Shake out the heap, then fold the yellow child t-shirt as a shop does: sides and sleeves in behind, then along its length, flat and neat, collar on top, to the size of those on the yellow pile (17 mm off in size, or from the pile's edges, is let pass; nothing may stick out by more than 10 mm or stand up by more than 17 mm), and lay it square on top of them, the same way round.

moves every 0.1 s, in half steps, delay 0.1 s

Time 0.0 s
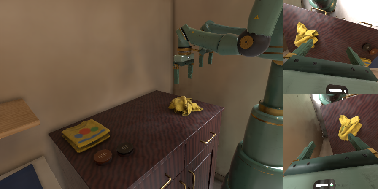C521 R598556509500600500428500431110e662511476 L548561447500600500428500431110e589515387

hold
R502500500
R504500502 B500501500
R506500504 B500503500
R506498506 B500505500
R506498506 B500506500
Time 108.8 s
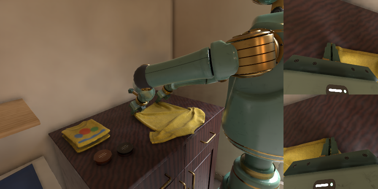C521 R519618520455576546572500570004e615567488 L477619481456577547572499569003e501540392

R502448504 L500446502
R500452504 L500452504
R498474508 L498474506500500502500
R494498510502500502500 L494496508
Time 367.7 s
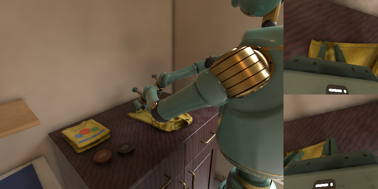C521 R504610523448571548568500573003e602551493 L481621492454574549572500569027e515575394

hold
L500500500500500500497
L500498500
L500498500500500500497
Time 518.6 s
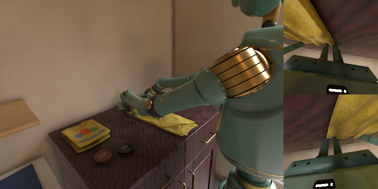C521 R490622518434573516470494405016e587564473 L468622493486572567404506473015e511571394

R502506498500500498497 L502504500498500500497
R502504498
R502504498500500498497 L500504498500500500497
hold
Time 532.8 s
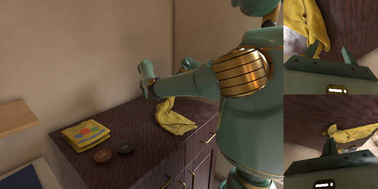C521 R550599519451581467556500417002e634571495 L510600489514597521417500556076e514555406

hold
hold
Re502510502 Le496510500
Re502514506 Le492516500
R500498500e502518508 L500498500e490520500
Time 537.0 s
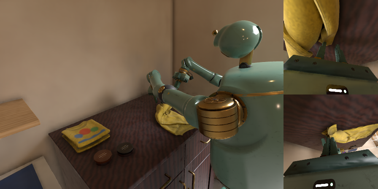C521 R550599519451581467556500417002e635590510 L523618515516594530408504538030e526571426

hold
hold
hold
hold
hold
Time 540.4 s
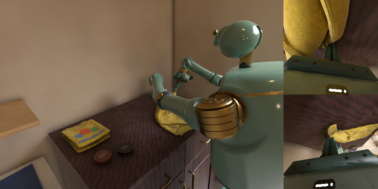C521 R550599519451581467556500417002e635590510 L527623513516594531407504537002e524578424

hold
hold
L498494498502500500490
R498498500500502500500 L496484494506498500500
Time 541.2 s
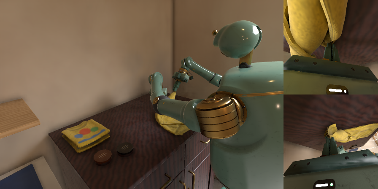C521 R550599519450581468554500416002e635590510 L525619512515592535407502536002e518582421

R494494500500504500500 L490470486510494500500
R486492502500508500500 L482462482510488498500
R480490504500510502500 L478458481512486496500
R478488505500510502500 L477456479512486496500
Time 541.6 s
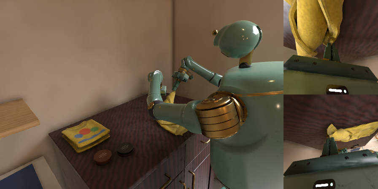C521 R548598520449581470551500414002e634589510 L523613509513589543405500531002e512586416

R480488504500510502500 L477458479512484496500
R480490504498510502500 L478456481512484498500
R486492504 L484466484508488498500
R494494502500504500500
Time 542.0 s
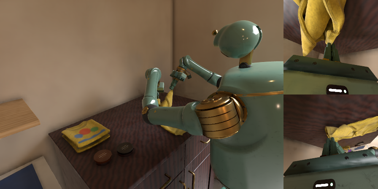C521 R544596521446580473545500411002e631589510 L518604505510585552402500520002e505588411

hold
hold
hold
R480492496500508502500 L482490492504486500500
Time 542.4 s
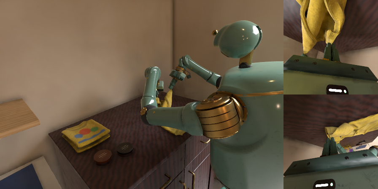C521 R543596521446580474543500410001e630588510 L517602504510584553402500518002e504588410

R458484495500514502500 L462480485508474500500
R446480493500518502500 L452476481510470500500
R448482495500520502500 L452476481510470502500
R450482497500520504500 L452476481510468502500
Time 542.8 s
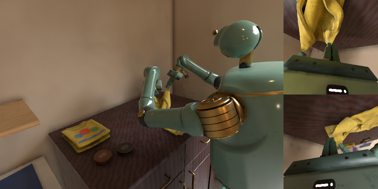C521 R536593520443579478536500407001e625587510 L511599502502581558400500503002e501589407

R450480495500520504500 L454476481510468502500
R450480493500520504500e458496491 L454478481510468500500
R450482495500520502500 L452478481508468500500
R450488491500518502500 L453486477506470502500
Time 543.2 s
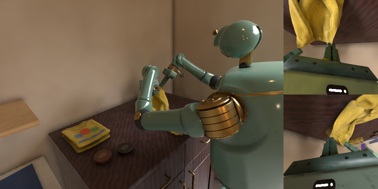C521 R525590520439578486522500402001e617586508 L501594498487577563402500480002e497590402

R450496485500518502500 L453494473502472502500
R450500481500520502500 L455500471500472502500
R450500481502520502500 L453498473500470500500
R450500481502520502500 L455498473502470500500
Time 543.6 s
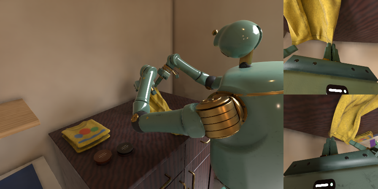C521 R516588518437578493510500401001e608585506 L492592493476575561407500463002e494590399

R450502481500520502500 L455498471502472502500
R452502481500520502500 L455498469500472502500
R454500483500518502500 L457500473500472500500
R472498489 L474500483500482500500
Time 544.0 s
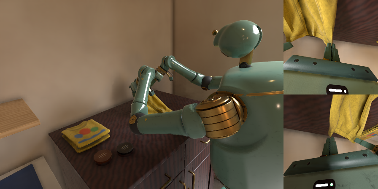C521 R503589513436577504494500400001e600584502 L481592487461574554418500442002e492591396

R490498496500504502500
hold
L502498500
hold
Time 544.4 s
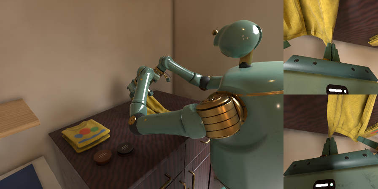C521 R500589512436576507489500401001e597583501 L478592485457575551423500436002e491591396

hold
hold
hold
hold
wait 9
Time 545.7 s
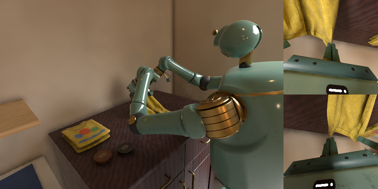C521 R500589512436576507489500401001e597583501 L478592485457575551423500436002e491590396

hold
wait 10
R494516506500504496500 L494514504498498498500
R488534514500508492500 L488528510494498496500
R484544518498510492500 L484536514492498494500
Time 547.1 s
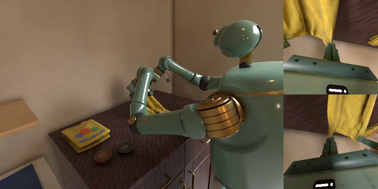C521 R499590513437577507488500401001e597583500 L477593485457575551424500436002e492591396

R484542518498510492500 L484534514494498494500
R484540518500510492500 L486534512494496494500
R484538518500510492500 L486534510494496494500
R484540516500510492500 L484534512494498494500
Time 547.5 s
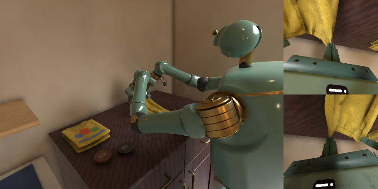C521 R496599517442581511481500402001e593584498 L474601488460580546425500434002e493590398

R486540518500510492500 L486534514494498494500
R488538514498508492500 L488532510492498492500
R492536512498506492500 L490532506492496492500
R492534508498506494500 L492530506492496492500
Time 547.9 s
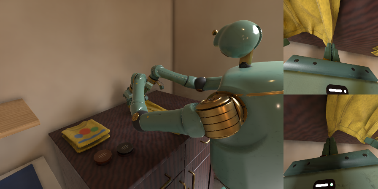C521 R493608521448584513475500403001e588583494 L471609491463584540426500433002e495589401

R494536510500508494500 L492532506492496492500
R494536510498508492500 L492530506492498492500
R494534510498506492500 L492528504492498492500
R494524504 L494524504494498494500
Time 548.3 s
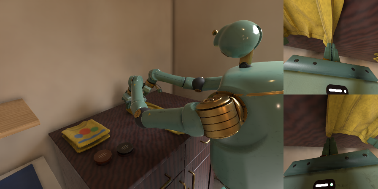C521 R491616523453587514470500405001e584582491 L469616492468588534428500431002e498587405

R496516502500502498500 L498518502494498496500
R498514502500500498500 L498514502496500496500
R498512502500500498500 L498512502
L498508500498500498500
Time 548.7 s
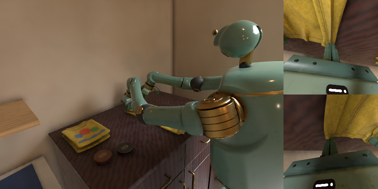C521 R490620524456589514469500405001e581580488 L468620493471591530428500430002e500585407

hold
hold
hold
R504486498500496498540
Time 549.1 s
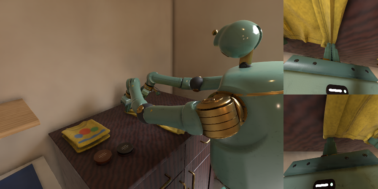C521 R490621524456589514469500405000e580580488 L467621493472592529428500431002e500585408

R506470496500492496540
R508462494498490496540
R510462492498488494540
R514466484500480490540
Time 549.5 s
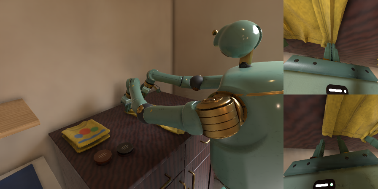C521 R491617524458590512473500404040e580578489 L467621493472592529428500431002e500585408

R517466474500470488520
R519466470500464488500
R521466469500464486500
R521466469500464486500
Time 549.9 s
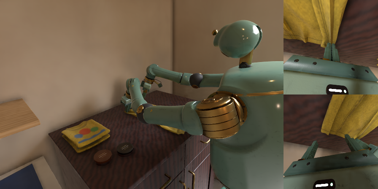C521 R494610519463593504492501400088e580574489 L467621493472592529428500431002e500585408

R521466469500464486500
R521468469500464486500
R519468472500466488500
R514480480500478492500
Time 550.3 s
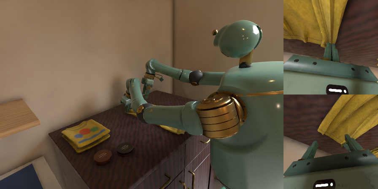C521 R498603513472596496518501402088e578570488 L467621493472592529428500431002e500585408

hold
R502500498500498498500
hold
hold
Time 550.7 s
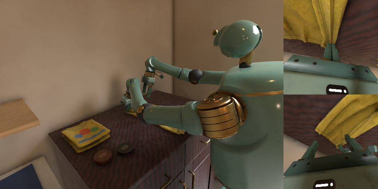C521 R500601511476597493528500404088e577568487 L467621493472592529428500431002e500585408

hold
R502498500
L504496502
L506492504
L508490506
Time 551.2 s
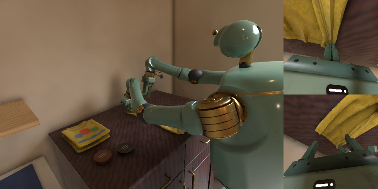C521 R500601511477597493528500404088e577568487 L468621493472592529428500431002e500585408

L510490508
L512490510
L512494510
L512498510
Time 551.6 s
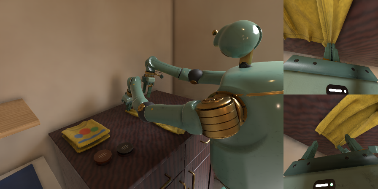C521 R500601511477597493528500404088e577568487 L469619495472592529428500431002e502583410

L514498512
L516498512
L514498512
L514498512
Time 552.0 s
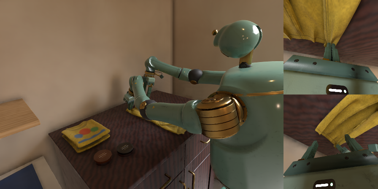C521 R500601511477597493528500404088e577568487 L472619498472592529428500431002e504582412

L514498512
L512500508
hold
L502498500
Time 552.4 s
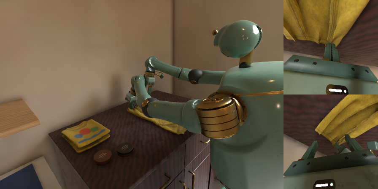C521 R500601511476597493528500404088e577568487 L475619500472592529428500431002e506581414

hold
hold
L502498500500500500531
L504498502
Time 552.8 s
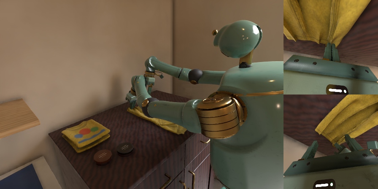C521 R500601511476597493528500404088e577568487 L475619500472592529428500431003e506581414

hold
L502496500
L502488498500502500500
L502480496500506498500
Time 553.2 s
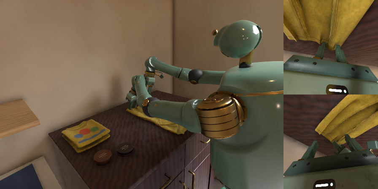C521 R500601511477597493528500404088e577568487 L475619500472592529428500431033e506580415

L502476494498508498500
L504476494498508498500
L504476496498508498500
L504476496498508498500
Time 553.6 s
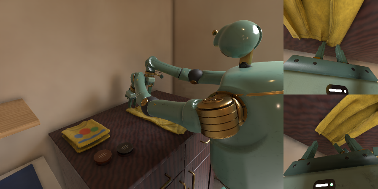C521 R500601511476597493528500404088e577568487 L476614500475592529424500435033e505579414

L502484496
hold
hold
L502492494498514498540
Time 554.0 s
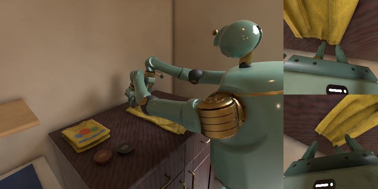C521 R500601511476597493528500404088e577568487 L476612499476593529422500437033e505578414

L506486490494528498540
L506484488494534500540
L506484488494534500517e484492490
L506484488494534498500
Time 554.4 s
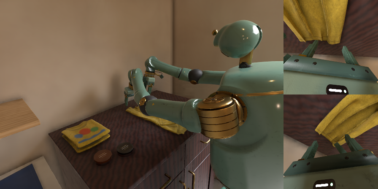C521 R500601511476597493528500404088e577568487 L477609497482594530412499453088e503578413

L506484488494534498500
L508484488496534498500
L508482488496534498500
L506484488494534498500
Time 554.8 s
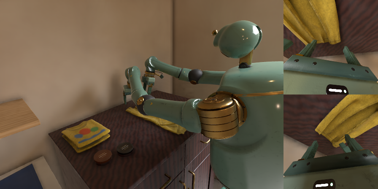C521 R500601511476597493528500404088e577568487 L478606495491595530403498476088e501576412

L506484488494534498500
L506484486494534498500
L506484486494534498500
L506484486494534498500
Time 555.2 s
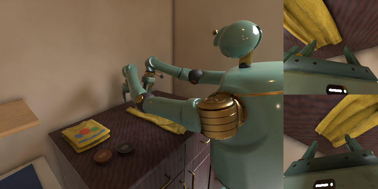C521 R500601511476597493528500404088e577568487 L479603493499596527400499501088e500573412

L506484488494530498500
L504490492496520500500
hold
hold
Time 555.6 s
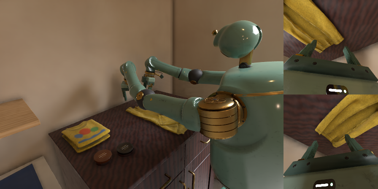C521 R500601511476597493528500404088e577568487 L480601491505597523402500519088e501570413

hold
R500504494500514500460 L498500486502502500500
R498510492500528498460 L491500474504504498500
R496514490500534498460 L487502468506506498500
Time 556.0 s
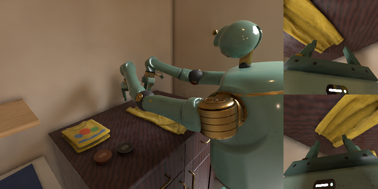C521 R500602510476597495521500402056e577569488 L479601489505597524402500520088e500571412

R496512490500534498480 L489502468506508498500
R500512490500534498500 L491502468506508498500
R500512492500534500500 L489500468504506498500
R498512490500534500500 L489502468504506498500
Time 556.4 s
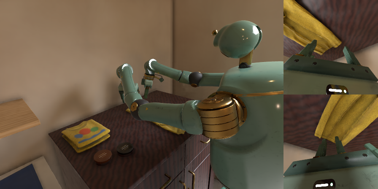C521 R499604509477597501497500400028e578572487 L477602483507596528403500525088e494578405

R498512490500534498500 L489504470504506498500
R498512490500534498500 L489502470506508498500
R498512490500534498500 L489502470506508498500
R498512490500534498500 L489500470506506498500
